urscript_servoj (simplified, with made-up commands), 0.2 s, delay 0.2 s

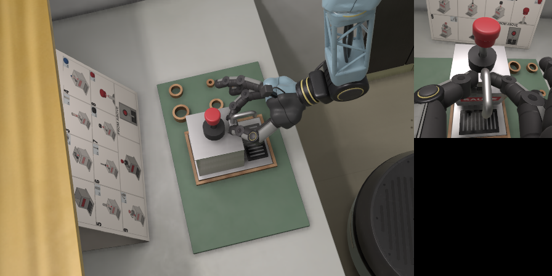R joints -1 60 -7 128 -14 -67 91, 718 -3 165, 83 14 -54, 20 -98 5, 10, tips 0 -17 174, 30 94 176, 0 16 176, -30 94 176. Torso joints 773. Camera 670 555 1307, 9 -41 -91, -100 -6 -7
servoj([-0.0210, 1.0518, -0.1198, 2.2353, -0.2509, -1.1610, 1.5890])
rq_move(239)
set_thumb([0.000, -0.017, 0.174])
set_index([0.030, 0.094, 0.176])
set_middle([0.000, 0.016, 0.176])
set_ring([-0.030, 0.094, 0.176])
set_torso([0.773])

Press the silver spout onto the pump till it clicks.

servoj([-0.0206, 1.0617, -0.1186, 2.2245, -0.2502, -1.1378, 1.5899])
rq_move(255)
set_thumb([0.000, 0.009, 0.160])
set_index([0.030, 0.095, 0.176])
set_middle([0.000, -0.027, 0.151])
set_torso([0.771])
